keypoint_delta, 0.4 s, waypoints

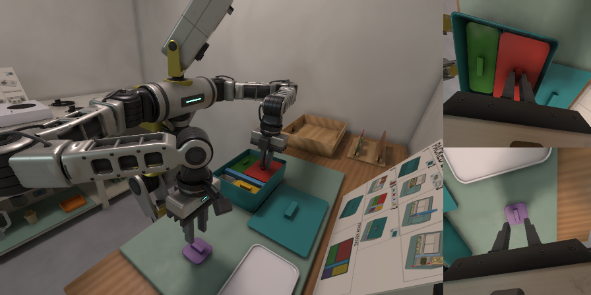R -42 370 325, 0 100 0, -60 0 -80, 30. L 165 361 610, 0 100 1, 80 1 -60, 11. Base. Camera 449, 2 44 90, 100 -4 0

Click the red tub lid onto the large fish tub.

R500500500500500500500500500 L500517500492501506509501493 B500500500
